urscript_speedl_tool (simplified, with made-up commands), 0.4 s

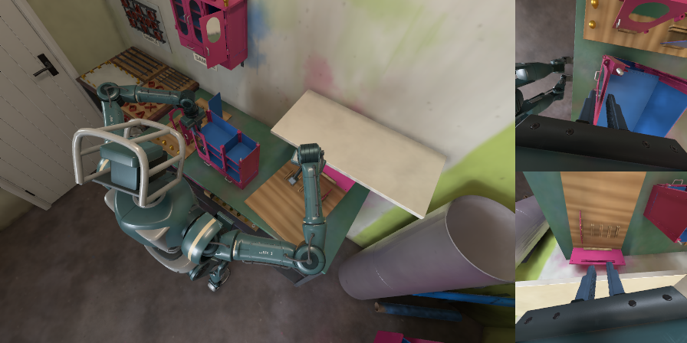R 217 775 481, 21 92 34, -89 4 45, 20. L -275 944 792, 1 100 0, 64 0 77, 20. Base. Camera 1234, 3 86 51, 100 -3 0

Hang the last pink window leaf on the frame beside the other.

right: speedl(in_tool([0.000, 0.000, 0.000, 0.00, 0.00, 0.00]), a=5)
right: rq_move(209)
left: speedl(in_tool([0.062, 0.026, -0.117, -0.01, 0.00, -0.45]), a=5)
left: rq_move(191)
set_base([0.000, 0.000, 0.000])
